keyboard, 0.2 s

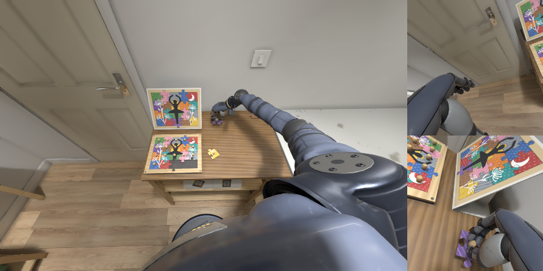R 85 640 589, 0 100 1, -91 0 41, 7, tips 15 36 124, 23 58 125, 6 58 125, -10 40 65, -21 39 58. L -451 313 42, 0 100 0, 44 0 -90, 96, tips 15 12 123, 21 -106 124, 4 -106 125, -13 -107 122, -28 -104 102. Base. Head -26 54. Camera 699, 0 81 59, 100 0 0

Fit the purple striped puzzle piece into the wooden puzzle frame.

R> a2 r1 s4 e1 x3
